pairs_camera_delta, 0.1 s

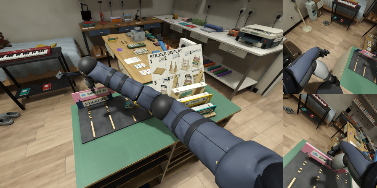R -254 -24 652, -3 71 70, -42 -65 64, 1, tips 15 38 124, 24 54 125, 6 54 126, -10 42 57, -22 41 52. L -423 87 222, 47 30 83, 88 -7 -47, 96, tips 15 12 123, 21 -106 124, 4 -106 125, -13 -107 122, -28 -104 102. Base. Head -20 41. Camera 574, 0 -75 -66

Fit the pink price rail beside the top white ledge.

R: position x=+33 y=-15 z=-40 rotation rx=-3.0 ry=+1.4 rz=-0.8 grip=-1 thumb thumb_x=+1 thumb_y=+14 thumb_z=-5 index index_x=-2 index_y=-7 index_z=-3 middle middle_x=-1 middle_y=-6 middle_z=-3 ring ring_x=+0 ring_y=+0 ring_z=+0 little little_x=+0 little_y=+1 little_z=-1 | L: position x=+1 y=+0 z=+0 | base forward=+0 left=+0 turn_left=+0.0
